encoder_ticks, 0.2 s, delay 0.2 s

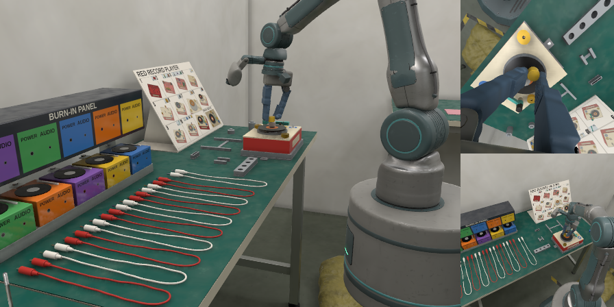R joints 31 9 114 6 54 31, 432 -214 121, 9 4 -100, 90 42 10, 19. Torso joints 18. Base. Camera 205 1051 382, 26 -92 -29, -96 -27 -1
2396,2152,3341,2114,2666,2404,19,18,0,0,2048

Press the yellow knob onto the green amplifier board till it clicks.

2509,2206,3262,2111,2699,2296,0,18,0,0,2048
